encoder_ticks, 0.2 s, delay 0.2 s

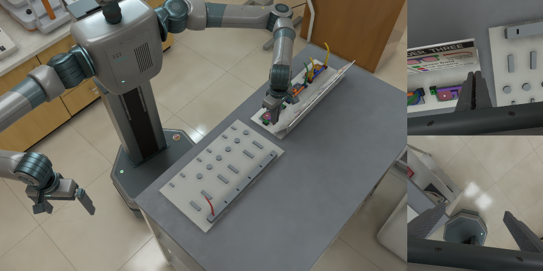R joints 112 73 -98 109 -79 100 -103, 502 -468 266, 0 1 -100, -64 -77 0, 128. L joints 71 62 -74 111 80 -92 57, 550 373 86, 2 0 -100, 16 -99 0, 4. Torso joints 738. Base. Camera 1179 -359 1316, -50 30 -81, 59 80 -7
3327,2881,936,3292,1147,3191,873,128,2854,2748,1211,3309,2964,1002,2696,4,738,0,0,2048

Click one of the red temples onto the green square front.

3326,2881,936,3291,1147,3191,873,128,2812,2904,1228,3323,2991,1050,2568,0,738,0,0,2048
